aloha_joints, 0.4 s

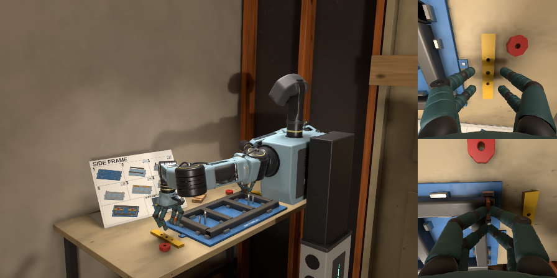R joints 98 52 -110 110 -90 77 -33, 441 -215 908, -2 -3 -100, -2 -100 3, 0, tips 18 -6 130, 19 10 131, -19 6 130, -19 -4 130. L joints 104 89 -113 121 -95 82 120, 372 374 923, 0 0 -100, 4 100 0, 41, tips 18 29 131, 19 -28 131, -19 -29 131, -19 28 131. Torso joints 705. Base. Camera -682 1265 1531, 67 -71 -19, -73 -69 1
[1.817, 1.557, -1.980, 2.116, -1.654, 1.430, 2.091, 0.37, 0.018, 0.029, 0.131, 0.019, -0.028, 0.131, -0.019, -0.029, 0.131, -0.019, 0.028, 0.131, 1.705, 0.912, -1.928, 1.911, -1.577, 1.347, -0.567, 0.00, 0.018, -0.006, 0.130, 0.019, 0.010, 0.131, -0.019, 0.006, 0.130, -0.019, -0.004, 0.130, 0.705, 0.000, 0.000, 0.000]

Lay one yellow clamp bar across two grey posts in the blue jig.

[1.729, 1.489, -2.027, 2.040, -1.697, 1.300, 2.099, 0.36, 0.018, 0.028, 0.131, 0.019, -0.029, 0.131, -0.019, -0.029, 0.131, -0.019, 0.028, 0.131, 1.703, 0.910, -1.929, 1.908, -1.576, 1.347, -0.569, 0.00, 0.018, 0.016, 0.117, 0.019, -0.026, 0.105, -0.019, -0.026, 0.107, -0.019, 0.028, 0.105, 0.705, 0.000, 0.000, 0.000]
